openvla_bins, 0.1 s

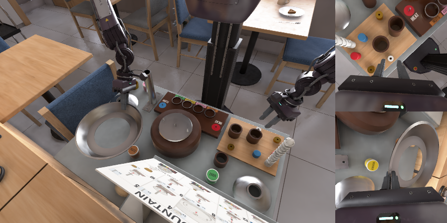R -188 -21 749, -10 93 35, -30 30 -90, 3. L 410 41 719, -27 65 72, -19 -76 62, 33. Base. Camera 1455, -8 -61 -79

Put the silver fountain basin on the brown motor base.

144 120 119 128 127 127 0 128 128 128 128 128 128 76 128 128 128
